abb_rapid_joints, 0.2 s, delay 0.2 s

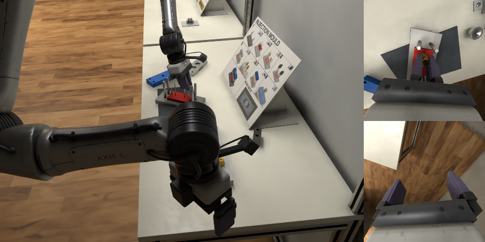R joints -20 35 11 115 38 -92 141, 308 -429 275, 8 4 -100, 71 -70 3, 94. L joints 15 54 -92 103 -5 -43 -104, 200 283 96, 28 -9 -96, -32 -95 0, 13. Torso joints 754. Base. Camera 327 -777 738, -11 78 -61, 99 11 -4
T_ROB_R: MoveAbsJ [-19.6,34.6,10.6,115.0,38.1,-91.7,140.6], vmax, fine, tool0;
T_ROB_R: g_MoveTo 94.0;
T_ROB_L: MoveAbsJ [14.6,54.4,-91.7,102.6,-4.6,-43.1,-103.6], vmax, fine, tool0;
T_ROB_L: g_MoveTo 12.6;
Set_torso [753.5];
Set_base [0.0,0.0,0.0];

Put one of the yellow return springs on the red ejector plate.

T_ROB_L: MoveAbsJ [14.4,53.5,-91.7,101.1,-4.9,-42.4,-103.4], vmax, fine, tool0;
T_ROB_L: g_MoveTo 0.4;
